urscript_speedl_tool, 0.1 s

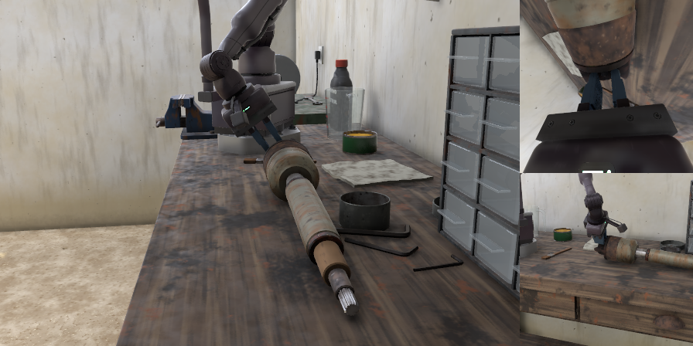R 17 192 1009, 55 82 13, -83 56 -5, 18. Camera 1169, -1 25 97, 100 2 0

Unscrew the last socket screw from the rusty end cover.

speedl(in_tool([-0.001, -0.001, 0.013, 0.00, 0.00, 0.00]), a=5)
rq_move(206)
